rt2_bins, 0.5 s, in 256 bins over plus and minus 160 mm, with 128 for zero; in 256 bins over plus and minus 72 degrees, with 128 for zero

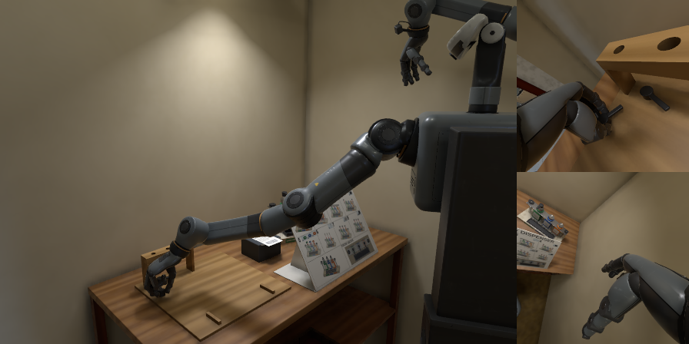R 387 118 690, -7 -39 -92, 89 39 -23, 96, tips 17 -13 122, 29 106 123, 6 107 125, -18 107 121. L -88 856 39, -1 -2 -100, 56 -83 1, 15, tips 17 -33 123, 25 -65 124, 6 -63 124, -13 -41 58. Base. Camera -967 268 653, 93 29 -23, 29 -96 -1

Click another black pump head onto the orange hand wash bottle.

0 128 128 128 128 128 128 0 128 128 128 128 128 128 128 128 128 128 128 128 191 96 157 129 128 95 255 128 128 128 128 128 128 128 128 128 128 127 127 128 128 128
